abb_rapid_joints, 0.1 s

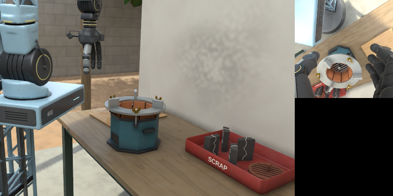R joints -89 -8 -13 139 -3 49 -25, 156 335 356, 0 0 -100, -20 98 0, 126, tips 0 -75 176, 30 74 178, 0 74 178, -30 74 178. Torso joints 480. Base. Camera 679 -915 576, -19 95 -26, 98 21 5
MoveAbsJ [-88.6,-8.4,-13.5,138.9,-2.6,49.4,-24.5], vmax, fine, tool0;
g_MoveTo 126.3;
Set_thumb [0.0,-75.5,176.1];
Set_index [30.3,74.4,178.0];
Set_middle [0.0,74.1,178.0];
Set_ring [-30.3,74.4,178.3];
Set_torso [480.3];
Set_base [0.0,0.0,0.0];

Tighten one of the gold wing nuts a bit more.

g_MoveTo 145.4;
Set_thumb [0.0,-86.5,176.1];
Set_index [30.3,84.4,178.0];
Set_middle [0.0,84.1,178.0];
Set_ring [-30.3,85.4,178.3];
Set_base [-0.1,0.0,0.0];
